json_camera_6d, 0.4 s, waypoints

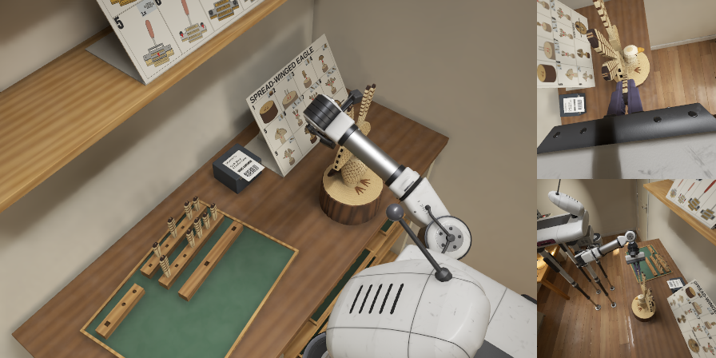R 189 -102 1340, 33 17 93, 82 43 -38, 6. Base. Camera 2209, -1 -63 -78
{"arm": {"position": [0.189, -0.102, 1.340], "rotation": [0.468, -0.884, -0.003, 0.819, 0.435, -0.375], "gripper": 0.006}, "base": [0.000, 0.000, 0.000]}

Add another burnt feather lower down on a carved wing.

{"arm": {"position": [0.181, -0.107, 1.344], "rotation": [0.470, -0.883, 0.006, 0.819, 0.434, -0.377], "gripper": 0.000}, "base": [0.000, 0.000, 0.000]}
